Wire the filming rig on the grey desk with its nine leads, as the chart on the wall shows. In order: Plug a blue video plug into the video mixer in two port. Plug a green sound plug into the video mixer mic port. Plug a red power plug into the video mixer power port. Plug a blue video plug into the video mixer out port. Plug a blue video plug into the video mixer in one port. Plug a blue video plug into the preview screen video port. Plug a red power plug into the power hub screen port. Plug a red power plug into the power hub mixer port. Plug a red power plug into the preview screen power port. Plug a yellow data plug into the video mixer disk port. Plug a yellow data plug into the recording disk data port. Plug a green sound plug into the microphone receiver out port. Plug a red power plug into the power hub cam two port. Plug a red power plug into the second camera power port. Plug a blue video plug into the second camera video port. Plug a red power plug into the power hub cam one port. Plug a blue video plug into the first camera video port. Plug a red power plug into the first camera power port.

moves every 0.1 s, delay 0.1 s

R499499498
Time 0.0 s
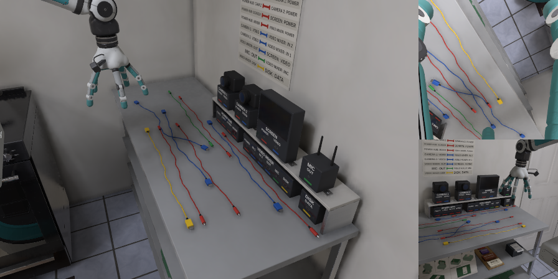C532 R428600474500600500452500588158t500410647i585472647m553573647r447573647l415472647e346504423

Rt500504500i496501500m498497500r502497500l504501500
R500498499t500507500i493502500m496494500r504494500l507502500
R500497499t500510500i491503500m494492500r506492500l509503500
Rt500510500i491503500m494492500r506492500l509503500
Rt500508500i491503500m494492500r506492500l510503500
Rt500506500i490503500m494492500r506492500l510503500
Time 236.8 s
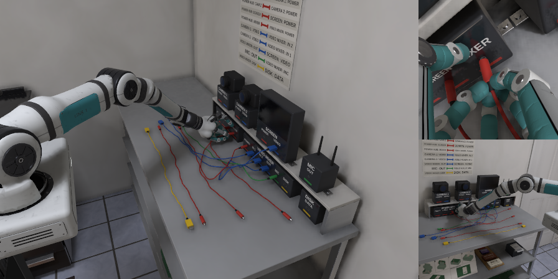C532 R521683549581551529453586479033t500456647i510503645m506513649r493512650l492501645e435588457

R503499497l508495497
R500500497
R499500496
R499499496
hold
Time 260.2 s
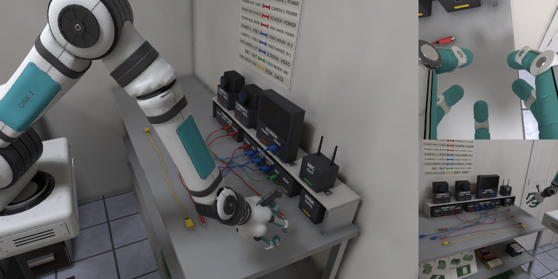C532 R542661394559571539467565432066t500459647i542494650m528528648r470528647l461488647e457527373

R492495512486469490500t500497500i500496498m500505499r502505500
R491496513486469490500i499497499
R491497513487468489500t500501500m498501500r502500500
R492498513487468489500i499499500m498500500r502500500
R493499513488468489500i499499500
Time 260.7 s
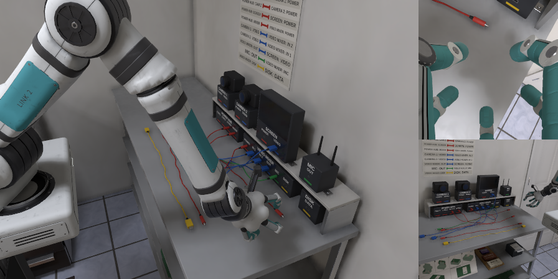C532 R537659401546572552528544415076t500455647i544488647m529536647r471536647l458486647e456526373

R493499513488468489500m498499500
R493500513489468489500i499500500r501500500
R495500513489468489500
R496501513490468489500t500501500
R497501513490468488500i499500500m499500500
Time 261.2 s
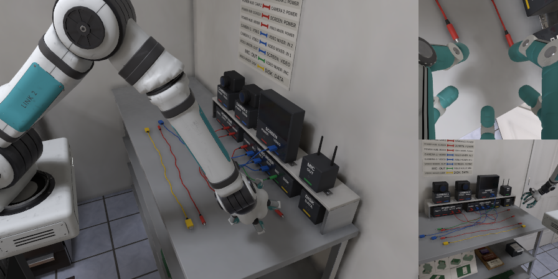C532 R533659409527576559581515443074t500455647i543487647m527535647r473536647l458486647e458527375

R498502512490468488500r501499500
R499502512491467489500
R501502512491467489500
R502503512491468488500
R504504513491468488500
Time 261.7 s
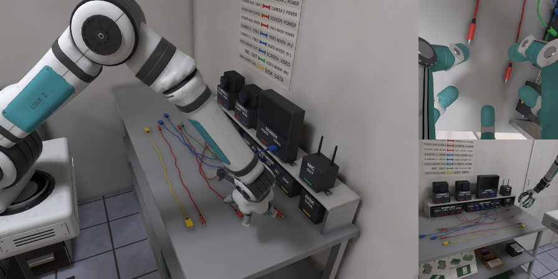C532 R532661416509582557599488502073t500456647i543487647m526536647r474535647l458486647e461531379

R505504513491467489500
R507504513491467489500
R509504513492467489500
R510505513492467490500
R511505513491467490500
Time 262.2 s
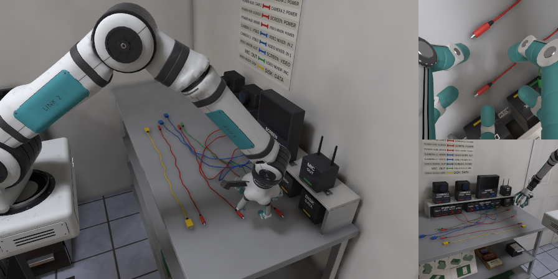C532 R536664423495590544573473563072t500456647i543487647m526536647r474535647l458486647e466536386

R513506514491467490500
R514506515491467490500
R516506515491467490500
R517507515490467491500
R518508515490467491500
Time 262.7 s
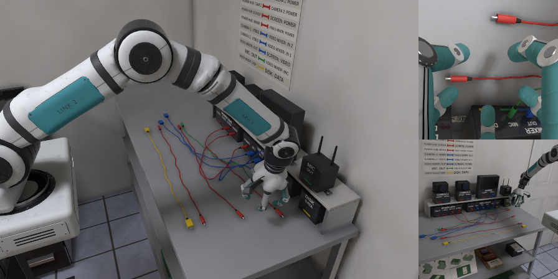C532 R544668431491597523515478597072t500456647i543487647m526536647r474535647l458486647e470545395

R520508516490467491500
R522509516489467492500
R523510516488468492500
R516511511491478494500
R506512504496491497500
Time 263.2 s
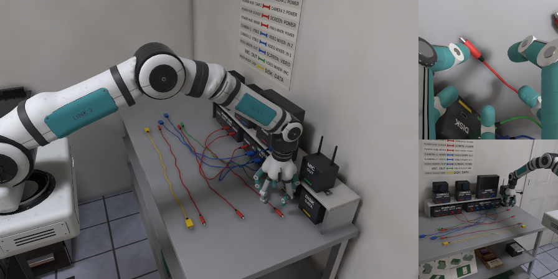C532 R556674440499600500453500588072t500456647i543487647m526536647r474535647l458486647e473558407

R500508500
hold
hold
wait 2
R500499498
hold
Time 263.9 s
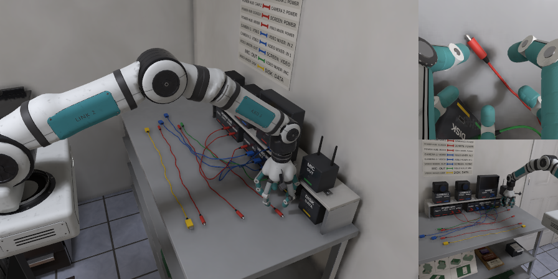C532 R556677440501600498450502587072t500456647i543487647m526536647r474535647l458486647e474562409

R500499498
Rl500500499
Ri499499499
hold
Ri489503500m493491500r507491500l500500501
Ri492503502l510503501
Ri492503502m493491500r507491500l508502502
Ri492503502m495493500r505494500
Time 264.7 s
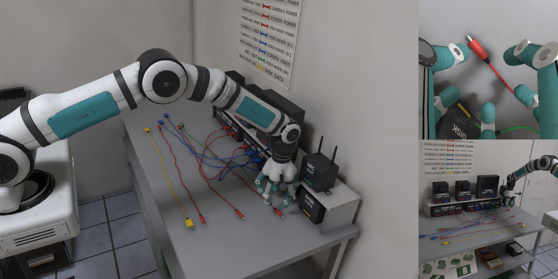C532 R557677440501600498450502587063t500456647i536488647m522530647r478529647l461488647e474562409

Ri492503502l502501501
Ri490503500
Ri487504498
Ri488503497
hold
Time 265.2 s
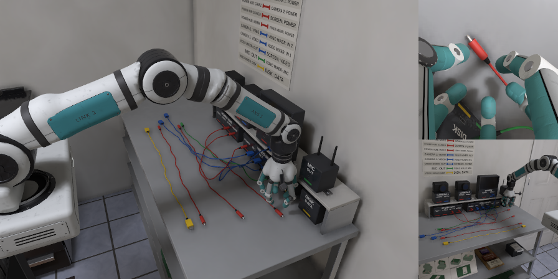C532 R557677440501600498450502587052t500456647i523493649m517523647r483523647l467490648e474562409

hold
R499507498i499501499
R499515498
R500519498501500499500
R500517498
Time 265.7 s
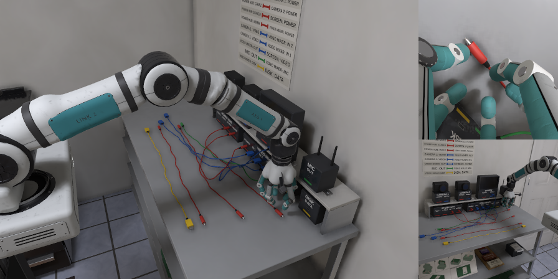C532 R556681440501600498450502587052t500456647i515495647m517523647r483523647l467490648e475564409

R499513498
R499509498
R500506498
R500504498
R499503498
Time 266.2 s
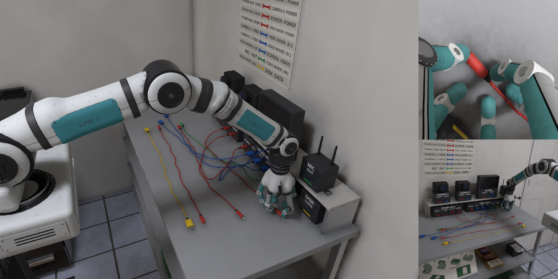C532 R557688439502600499450502587052t500456647i515495647m517523647r483523647l467490648e476569409

R499502499
hold
hold
hold
R498500499501500501500
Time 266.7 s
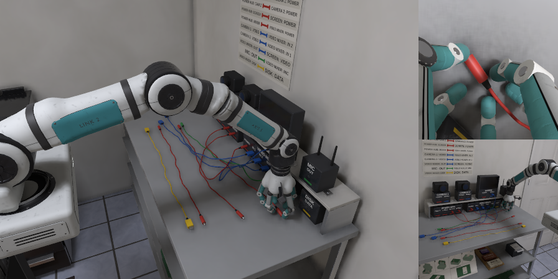C532 R557688439502600498450503587052t500456647i515495647m517523647r483523647l467490648e476569409

R499500499502500502500
R499500499
hold
R498500499501500500500
hold
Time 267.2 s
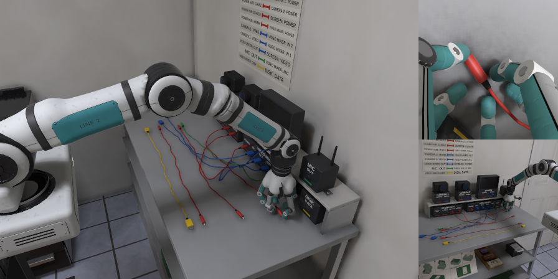C532 R557688439500600499450501587052t500456647i515495647m517523647r483523647l467490648e477570409

hold
hold
hold
Rm495493501r505493501
hold
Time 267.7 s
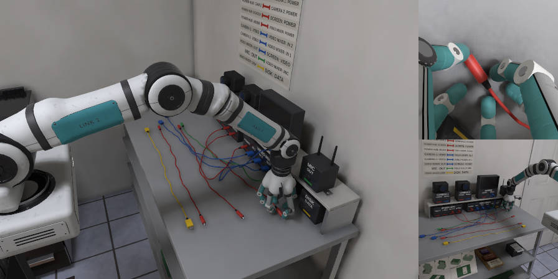C532 R557688439501600500450501587052t500455647i515495647m517523647r483523647l467490648e477569409

Rm495493500r505493500
Rm495493500r505493500
Rm495493500r505493500
Rm495493499r505493499
Rm495493498r505493498
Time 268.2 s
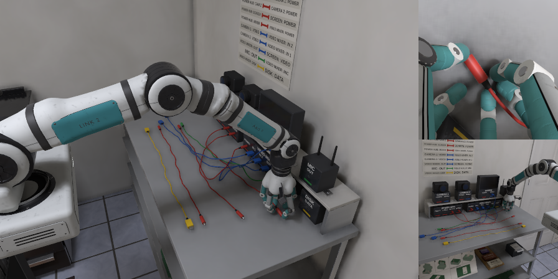C532 R557688439501600500450501587036t500456647i515495647m510513649r490514649l467490648e477569409

hold
hold
hold
R499500500497500498500
R499500501493500496500
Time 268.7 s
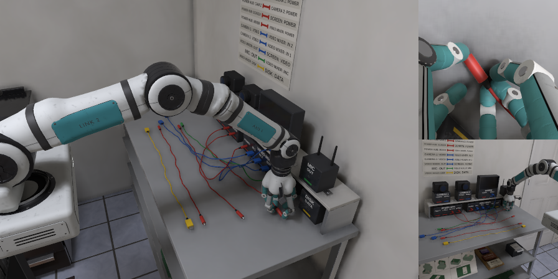C532 R557688439501600500450501587028t500455647i516495647m506508647r493508648l467490648e477569409

R498499502491500496500
R498498501490500495500
R497498500488501494500
R497498501486500492500
R498498502484500492500
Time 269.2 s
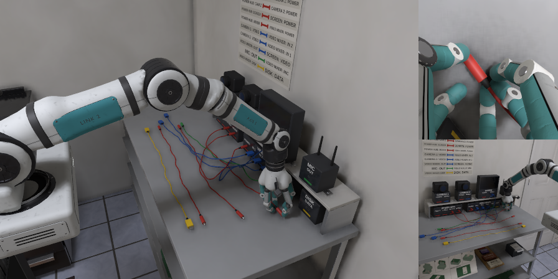C532 R557688439510598482452520585026t500456647i516495647m506507647r494507647l467490648e474569414

R498498503483500492500
R498499503484500491500
R498499502484500491500
R497500501484500491500
R498499502485500492500
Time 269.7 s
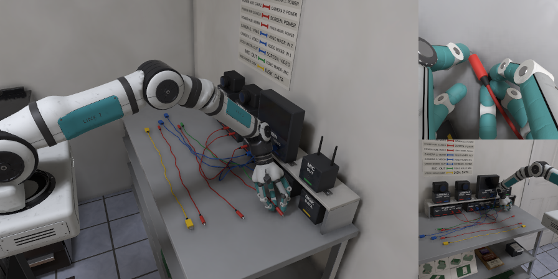C532 R556687440526585455458552574026t500456647i516495647m506507647r494507647l467490648e470574424

R499499501490500495500
hold
hold
hold
R499499499
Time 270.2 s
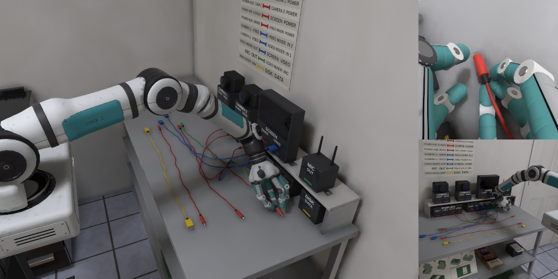C532 R556687440532576443463566566026t500456647i516495647m506507647r493507647l467490648e468579429

hold
hold
hold
Ri491503498l509503500
Ri491503499l508502501
Ri490503498l508502501
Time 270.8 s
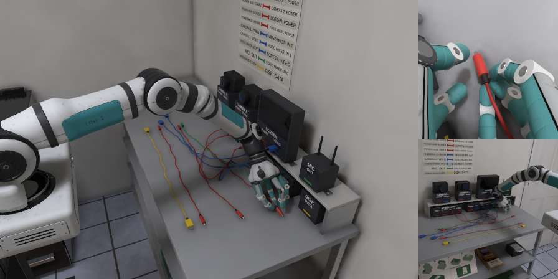C532 R556687441532576443463565566026t500456647i515495647m506507647r493507647l469490649e468580429

Ri492503497l508502500
Rl509503499
Rl511504498
Rl511504497
Rl512504496
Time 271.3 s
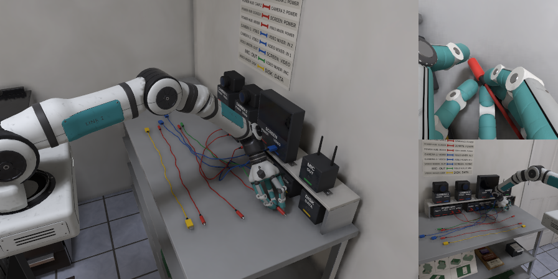C532 R556687441532576443463565566028t500456647i507496646m506508648r493508648l483494649e468580429

Rl510503496
hold
Rl512505494
Ri492505495
Ri489507493l512504494
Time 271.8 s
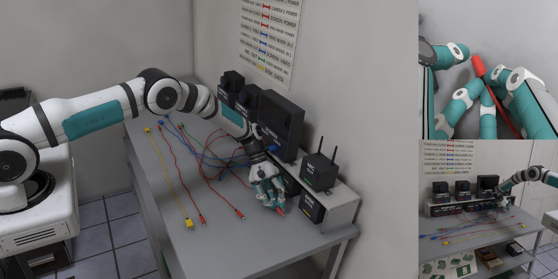C532 R556687441532576443463565566028t500456647i508496646m507509648r493509648l490496647e468580429

R499497499i485509490
R499496499i484509488l511504493
R499493500499498499500
R498489500499497499500i484507488l511503493
R497482502500494500500
